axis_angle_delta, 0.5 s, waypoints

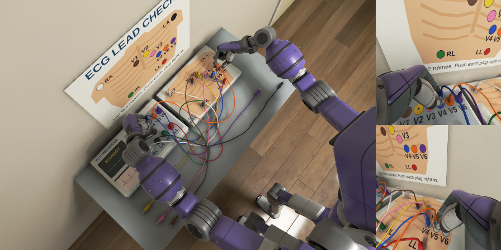R 672 -249 83, -4 56 -82, 100 8 0, 0, tips 14 37 125, 16 59 126, 7 45 63, -10 43 55. L 736 121 98, 2 -57 -82, -100 -4 0, 1, tips 13 -35 124, 16 -57 125, 7 -45 63, -11 -43 56. Base. Camera 401 243 1054, 20 -21 -96, -75 -66 -1

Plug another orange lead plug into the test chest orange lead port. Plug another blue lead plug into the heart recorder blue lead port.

right position: 0.0 0.0 -0.1; rotation: 0.97 0.25 0.01 0.5; gripper: 0.0; thumb: 0.1 1.1 -0.3; index: 0.2 -1.1 -0.3; middle: 0.0 0.0 0.0; ring: 0.0 0.0 0.1
left position: 0.0 0.0 -0.1; rotation: -0.58 0.81 0.07 0.2; gripper: 0.0; thumb: 0.2 -1.0 -0.3; index: 0.2 0.9 -0.3; middle: 0.0 0.0 0.0; ring: 0.0 0.0 0.0
base: 0.0 0.0 0.0
